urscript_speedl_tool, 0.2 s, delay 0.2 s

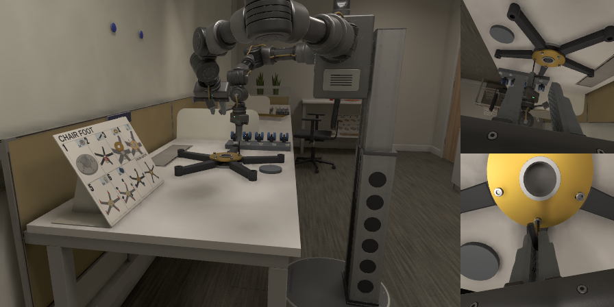R 42 302 1556, 0 100 0, -39 0 92, 5. L -41 123 1140, 17 71 69, -97 0 24, 30. Base. Camera 429, 0 24 97, 100 0 0

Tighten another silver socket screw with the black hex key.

speedl(in_tool([-0.002, 0.012, 0.000, -0.02, 0.01, 2.04]), a=5) # right
rq_move(255) # right
speedl(in_tool([0.000, 0.000, 0.000, 0.00, 0.00, 0.00]), a=5) # left
rq_move(186) # left
set_base([0.000, 0.000, 0.00])
